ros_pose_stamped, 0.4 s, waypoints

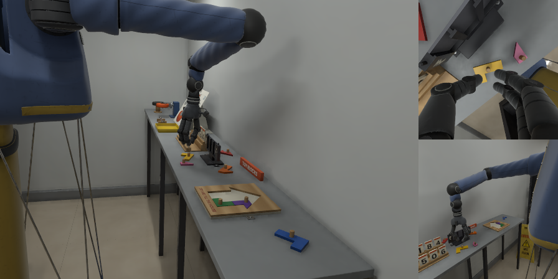R 637 58 939, -5 3 -100, -88 -48 3, 23, tips 0 -24 176, 15 22 178, -15 22 178. Base. Camera -12 -1251 1321, 49 84 -25, 87 -49 5
pose: {position: {x: 0.6365, y: 0.0579, z: 0.9389}, orientation: {x: -0.859, y: 0.510, z: 0.029, w: 0.000}}
gripper: {position: 0.0225}
thumb: {thumb_x: 0.0000, thumb_y: -0.0235, thumb_z: 0.1763}
index: {index_x: 0.0152, index_y: 0.0215, index_z: 0.1776}
middle: {middle_x: -0.0152, middle_y: 0.0216, middle_z: 0.1782}
base: {forward: 0.0000, left: 0.0000, turn_left: 0.000}

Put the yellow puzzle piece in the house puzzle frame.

pose: {position: {x: 0.6392, y: 0.0631, z: 0.9398}, orientation: {x: -0.859, y: 0.510, z: 0.028, w: 0.004}}
gripper: {position: 0.0222}
index: {index_x: 0.0152, index_y: 0.0216, index_z: 0.1776}
middle: {middle_x: -0.0152, middle_y: 0.0212, middle_z: 0.1781}
base: {forward: 0.0001, left: 0.0001, turn_left: 0.001}
